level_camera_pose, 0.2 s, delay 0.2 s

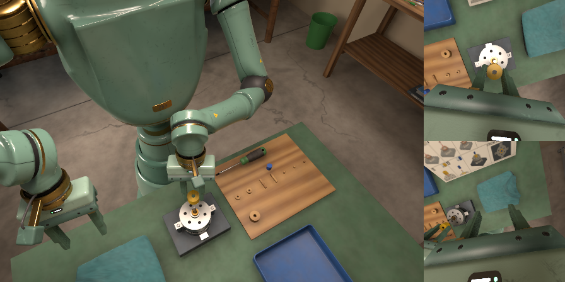R -248 525 144, 12 95 -27, -92 0 -39, 59. L -47 644 279, 0 95 -31, -100 0 0, 32. Base. Camera 820, 0 82 57, 100 0 0
R438631286512595473408500461059 L488661320500595469400500500032 B500500500

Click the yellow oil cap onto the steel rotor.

L489662316500595469400500500000
